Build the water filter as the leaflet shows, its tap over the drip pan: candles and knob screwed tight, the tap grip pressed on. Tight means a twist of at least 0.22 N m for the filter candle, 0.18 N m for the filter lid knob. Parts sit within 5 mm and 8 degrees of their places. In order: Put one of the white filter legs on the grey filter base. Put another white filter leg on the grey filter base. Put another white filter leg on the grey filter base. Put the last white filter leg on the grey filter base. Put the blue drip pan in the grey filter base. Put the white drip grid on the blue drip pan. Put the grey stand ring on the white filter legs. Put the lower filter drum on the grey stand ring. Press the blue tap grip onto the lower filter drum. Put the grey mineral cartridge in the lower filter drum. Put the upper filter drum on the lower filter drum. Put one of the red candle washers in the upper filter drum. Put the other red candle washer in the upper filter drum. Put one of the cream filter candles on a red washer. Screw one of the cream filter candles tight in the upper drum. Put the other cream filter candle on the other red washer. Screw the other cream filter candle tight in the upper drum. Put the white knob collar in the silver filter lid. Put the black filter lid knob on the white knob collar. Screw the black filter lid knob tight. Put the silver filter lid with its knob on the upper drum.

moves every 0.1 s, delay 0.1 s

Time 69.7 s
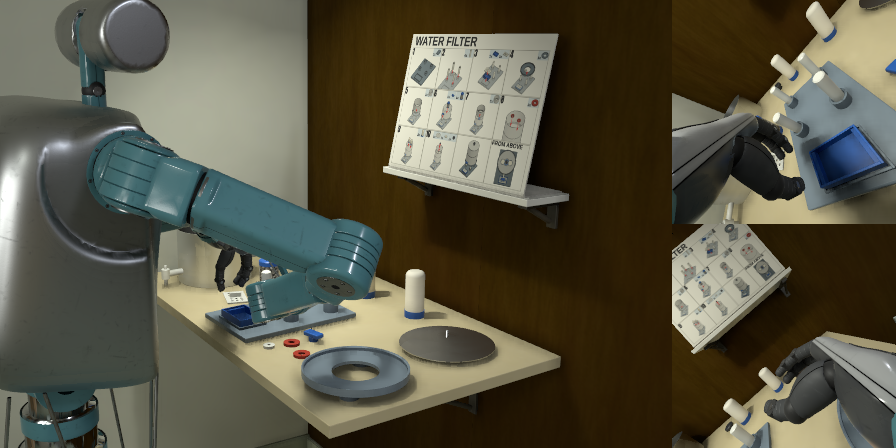C513 R498616620504513599600504496036t515521624i523572625m506572625e502579520 L440634670486598512440501420034t515480624i524431625m507430626e367601676

L490499523499482497500t500496499i499504499m500504499
L492501523499483497500t500497500i500501500m500502500
L495503524499483497500t500497500i499501500m500501500
L497505525499483497500t500494499i500503499m500502499
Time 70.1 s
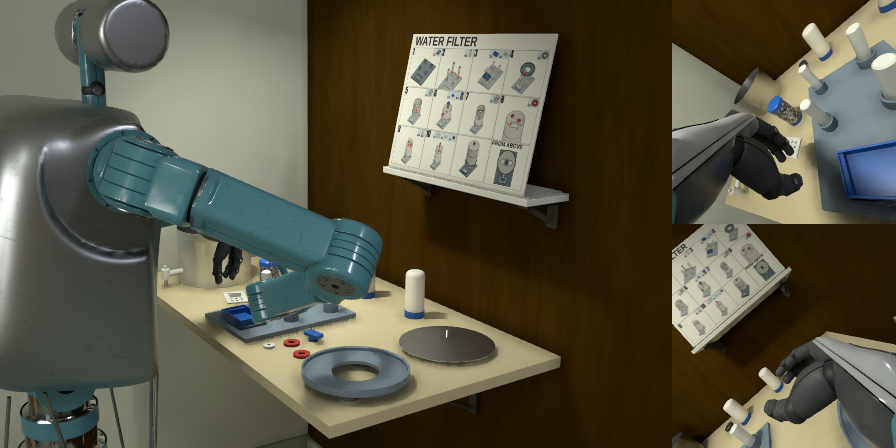C513 R498616620504513599600504496036t515521624i523572625m506572625e502579520 L435633680488599506463501407025t515475624i524435625m507434625e364601676

L500507525500483496500t500501500i500499500m500499500
L502509525500482496500t500498500i500501500m500501500
L503510526500482496500t500501501i500498501m500499501
L504510526500483496500t500499500i500501500m500501500e509501499
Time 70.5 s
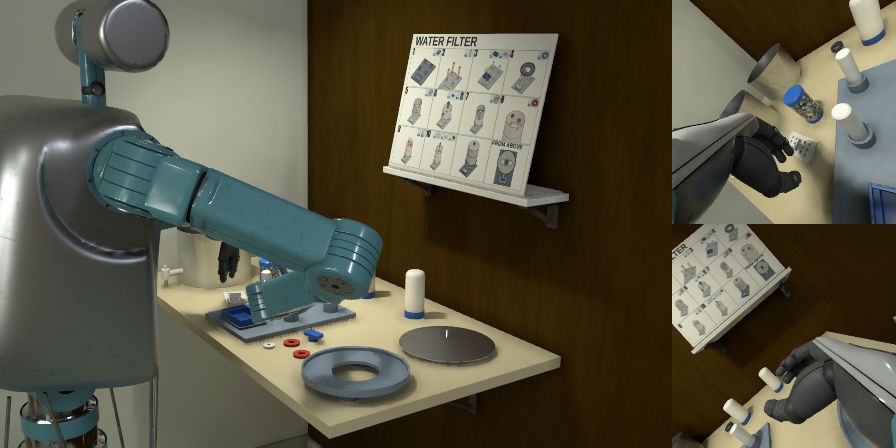C513 R498616620504513599600504496036t515521624i523572625m506572625e502579520 L435636691492600502488501401023t515473624i524435625m507434625e364602675

L504510526500484496500t500501500i500499500m500499500
L503510524500484497500m500499500
L503509521501486497500
L502507517501488497500
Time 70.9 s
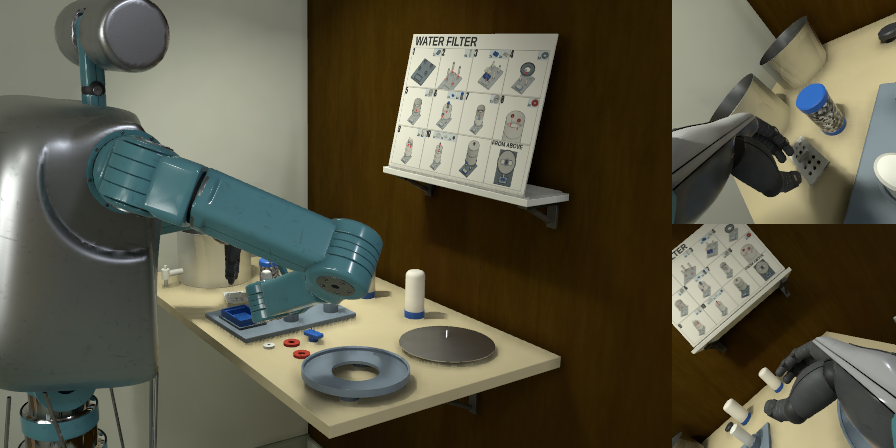C513 R498616620504513599600504496036t515521624i523572625m506572625e502579520 L437641701497600500513500401023t515473624i524434625m507434625e369603674

L502505512500492498500
L501503508500495499500
L501501504
hold
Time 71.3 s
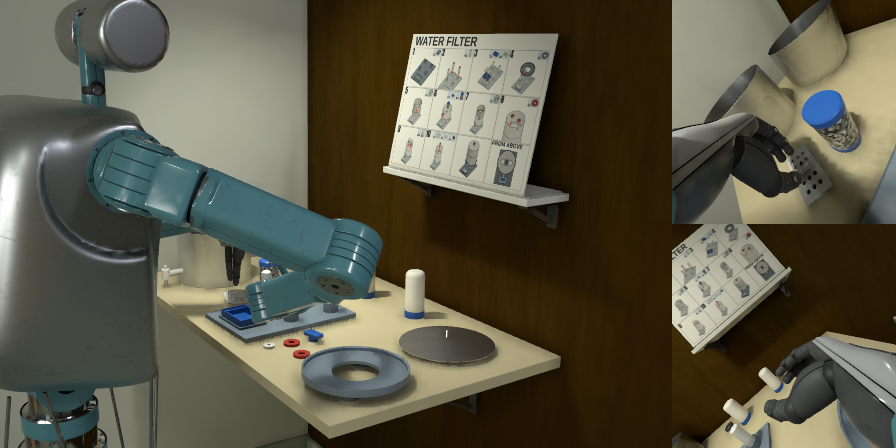C513 R498616620504513599600504496036t515521624i523572625m506572625e502579520 L437643707500600500526500404024t515473624i524434625m507434625e372603673

L500500500
hold
L500500500500499500500
L500500500
hold
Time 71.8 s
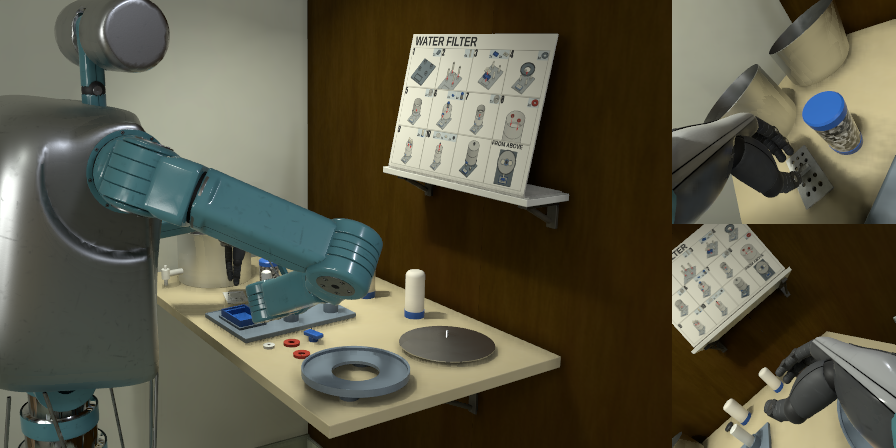C513 R498616620504513599600504496036t515521624i523572625m506572625e502579520 L438643707500600500527500404024t515473624i524434625m507434625e372604673

hold
L500511500t500496500i500504500m500504500
L500521500500499500500
L500523499i500504500m500505500
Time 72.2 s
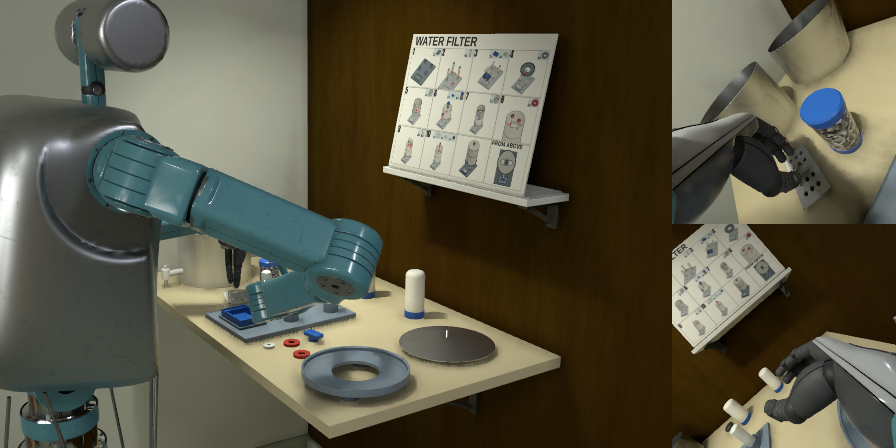C513 R498616620504513599600504496036t515521624i523572625m506572625e502579520 L438646707500600500528500404021t515471624i524435625m507435625e372604673

L500517500t500497500i500504500m500505500
L500510500t500497500i500504500m500505500
Lt500497500i500505500m500505500
Lt500497500i500505500m500505500
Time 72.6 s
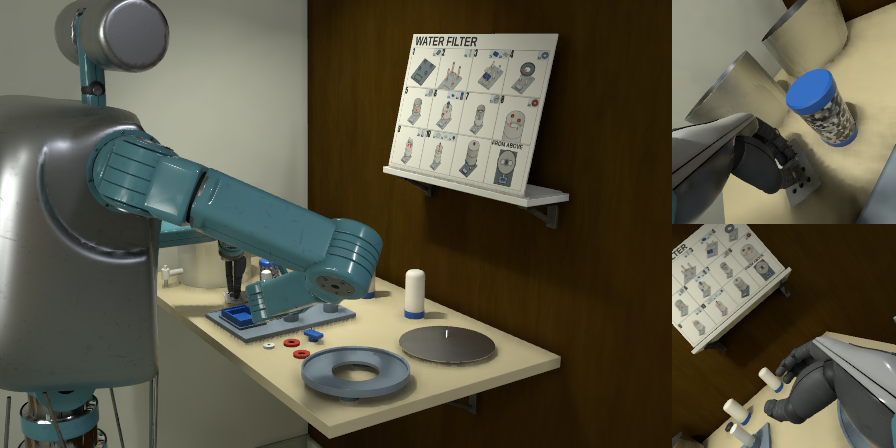C513 R498616620504513599600504496036t515521624i523572625m506572625e502579520 L438652707500600500529500404012t515468624i524440625m507441625e372606671

Lt500496500i500505500m500505500
Lt500496500i500505500m500499500
Lt500496500i500505500m500498500
Lt500496500i500501500
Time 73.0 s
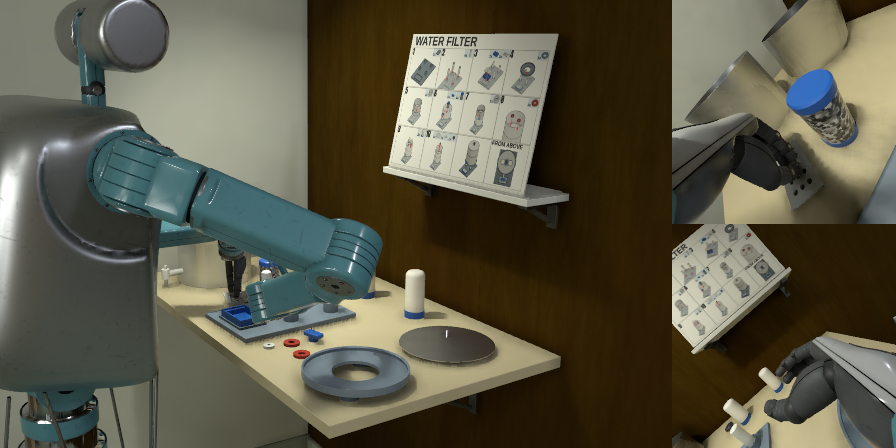C513 R498616620504513599600504496036t515521624i523572625m506572625e502579520 L438652708500600500529500404005t515465624i524446626m507444625e372606671

L500502499500500500500t500497499i499502499m500503499
Lt501491497i499504498m499507498
Lt501486495i498508497m499509497
Lt502486495i498508497m499507497
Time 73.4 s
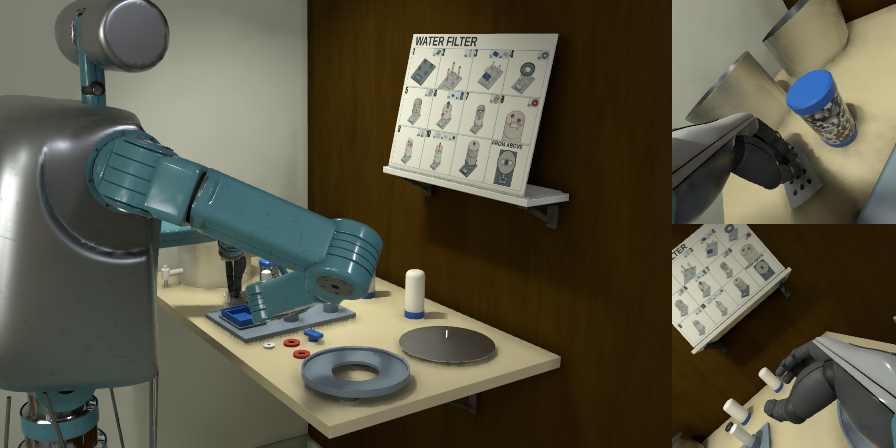C513 R498616620504513599600504496036t515521624i523572625m506572625e502579520 L438652708500600500529500404002t515463624i524446625m506446625e372606671

Lt501485495i498509497m500507497
L500499499
L500487498500502500500
L500474497500505500500e495492510
L499474494500510500500
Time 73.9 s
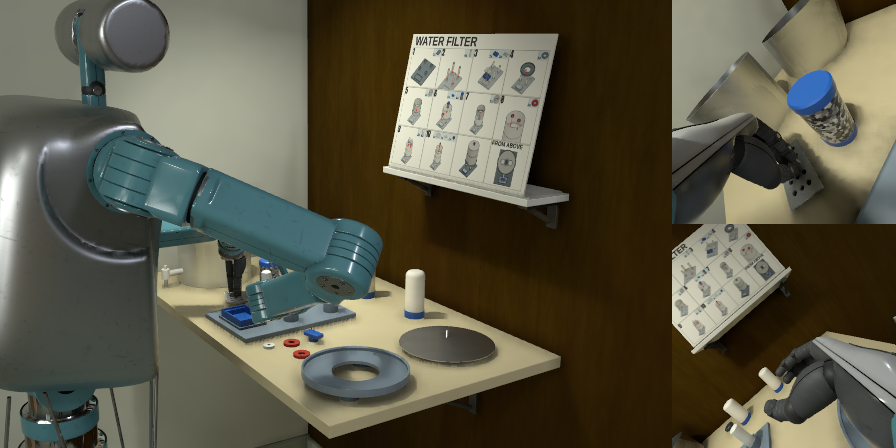C513 R498616620504513599600504496036t515521624i523572625m506572625e502579520 L438650707500600500528500404001t515463624i524447626m507446625e372606671

L498483490500515501500
L497490488500518501500
L498493488499519500500
L498495488499519500500
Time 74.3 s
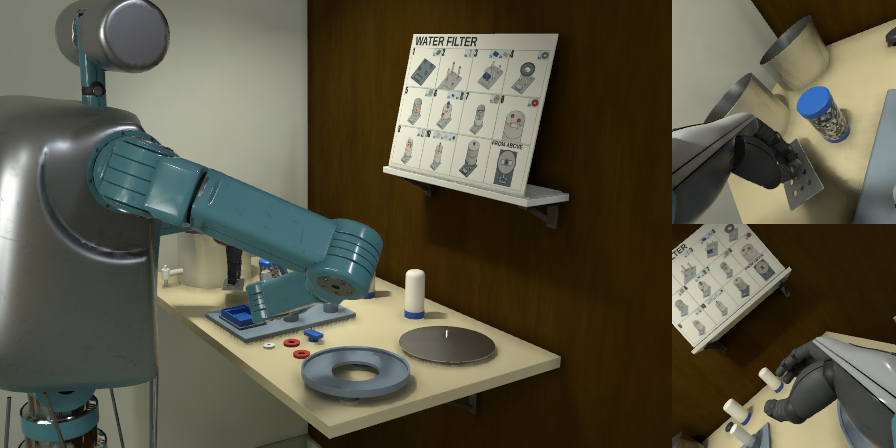C513 R498616620504513599600504496036t515521624i523572625m506572625e502579520 L437642703500600501508501400001t515463624i524447626m507446625e366603675

L498495488500518500500
L498495488500518500500
L498495488499519500500
L498495488499519500500
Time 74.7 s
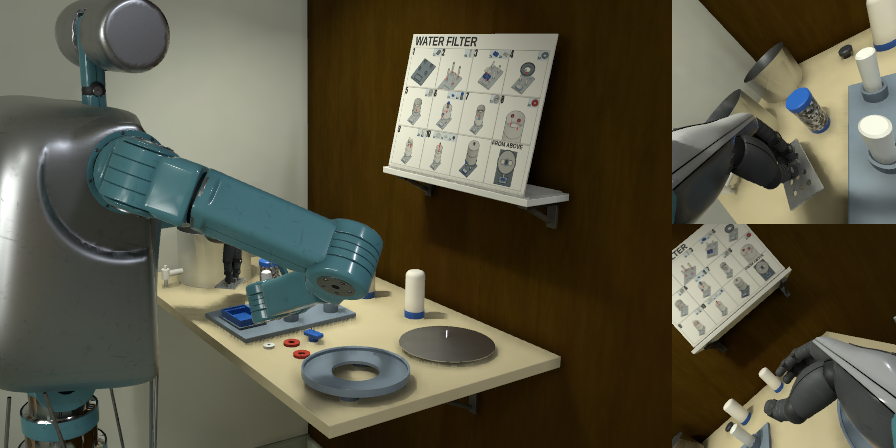C513 R498616620504513599600504496036t515521624i523572625m506572625e502579520 L436640698500600501481501402001t515463624i524447626m507446625e358600677

L498495488500519500500e482485508
L498495488500519500500
L498495488499519500500
L498495488499518500500
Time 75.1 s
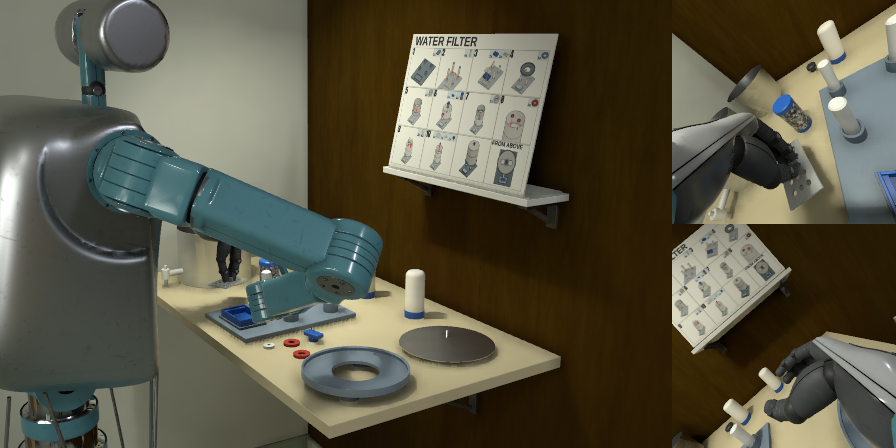C513 R498616620504513599600504496036t515521624i523572625m506572625e502579520 L435637693500600501454500411001t515463624i524447626m507446625e351594680

L498495488500518499500t503485495i498507497
L498494488500519499500
L498495488499519500500
L498495488499519500500
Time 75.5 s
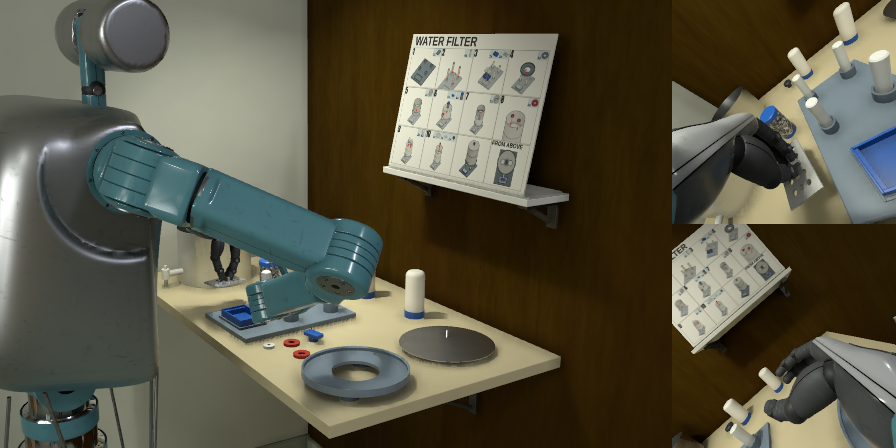C513 R498616620504513599600504496036t515521624i523572625m506572625e502579520 L435635688500600501431501428001t516463624i524447626m507446625e345588682

L498495488500518500500
L499495488500518500500
L499496488499519500500
L500497489499519500500
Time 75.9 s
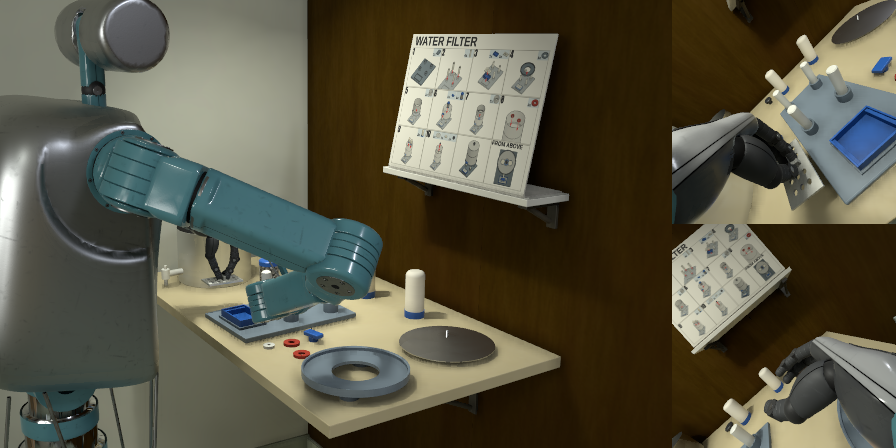C513 R498616620504513599600504496036t515521624i523572625m506572625e502579520 L434633682500600500414500449001t516463624i524447626m507446625e341581684

L501498489500519500500
L503499489500519500500
L504500489500518500500
L505501489500518500500
